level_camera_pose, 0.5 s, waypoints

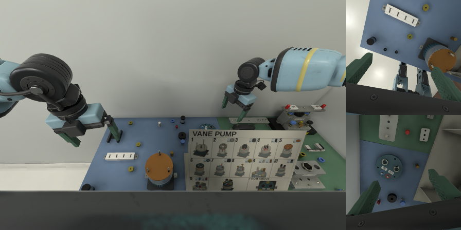R 276 409 414, 0 100 -1, 43 0 -90, 90. L -235 327 213, 2 100 0, 98 -2 18, 110. Base. Head 0 46. Camera 622, 0 72 70, 100 0 0
R569602353500600499543500410090 L441582303502600500598498518110 B500500500 E500500

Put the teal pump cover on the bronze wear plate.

R561620361500600500501500400090 L416574307502600500600498503110
